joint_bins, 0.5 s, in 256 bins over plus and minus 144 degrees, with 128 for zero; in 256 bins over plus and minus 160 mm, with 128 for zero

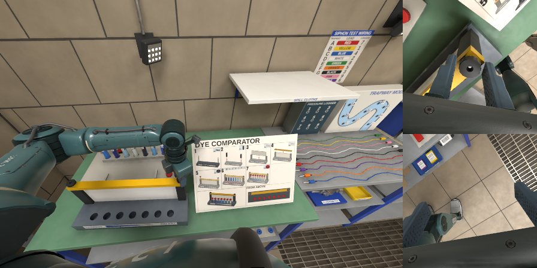R joints -66 48 20 135 -149 52 -152, 201 -368 864, 33 1 -94, -2 -100 -1, 110. L joints 66 48 -80 119 72 -92 28, 378 172 981, 0 1 -100, -66 -75 -1, 35. Torso joints 501. Base. Head 15 40. Camera 111 22 1438, 74 20 -64, 26 -97 0

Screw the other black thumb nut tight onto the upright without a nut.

128 128 128 128 128 128 128 255 126 128 130 128 127 126 167 0 128 128 128 128 128 128
